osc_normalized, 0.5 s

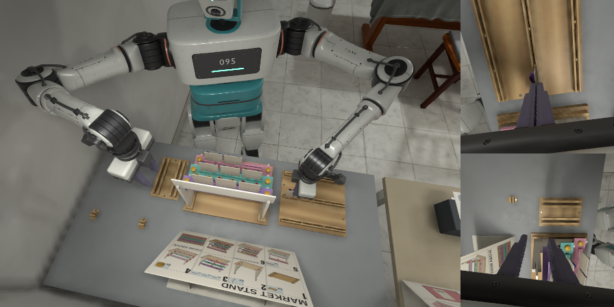R 420 -270 1071, -1 -1 -100, -90 43 0, 40. L 466 210 879, 0 0 -100, 96 -29 0, 1. Base. Camera 723 -49 1730, -47 4 -88, 12 99 -2

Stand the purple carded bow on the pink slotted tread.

[0.000, 0.000, 0.000, 0.000, 0.000, 0.000, 0.38, -0.061, -0.070, 0.439, 0.000, 0.000, 0.000, 1.00, 0.000, 0.000, 0.000]
